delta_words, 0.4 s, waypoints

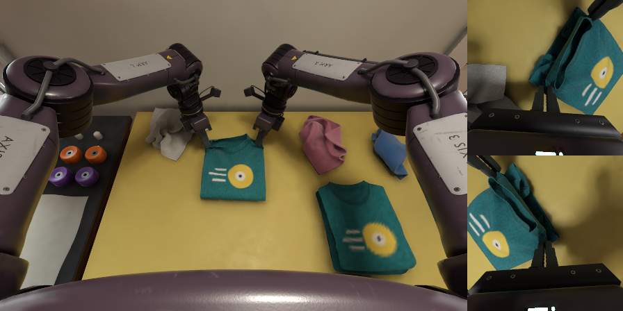R 85 594 453, -22 96 -19, 47 27 84, 4. L -93 595 450, 21 96 -19, 47 -27 -84, 5. Base. Head 0 56. Camera 1418, 0 83 55, 100 0 0

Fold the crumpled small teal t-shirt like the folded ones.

R left 3 down 8 away 2 tipaway 0 open 15 L left 4 down 8 away 2 open 6 B500500500
